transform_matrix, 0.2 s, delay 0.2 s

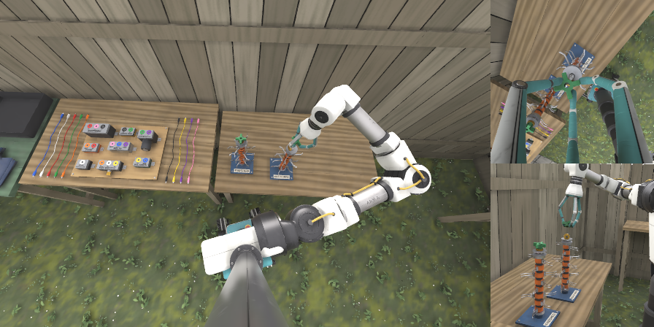R 367 -360 383, 11 6 -99, -96 27 -9, 27, tips 0 -25 198, 20 10 198, -9 7 195. Base. Camera 46 -26 1164, 35 -9 -93, -27 -96 -1
matrix: -0.267 -0.957 0.110 0.367 -0.960 0.274 0.061 -0.360 -0.088 -0.089 -0.992 0.383; gripper: 0.027; thumb: 0.000 -0.025 0.198; index: 0.020 0.010 0.198; middle: -0.009 0.007 0.195
base: 0.000 0.000 0.000

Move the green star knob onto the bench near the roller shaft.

matrix: -0.267 -0.958 0.110 0.376 -0.960 0.274 0.060 -0.376 -0.088 -0.089 -0.992 0.396; gripper: 0.013; thumb: 0.001 -0.006 0.192; index: 0.003 -0.012 0.189; middle: -0.012 0.006 0.197
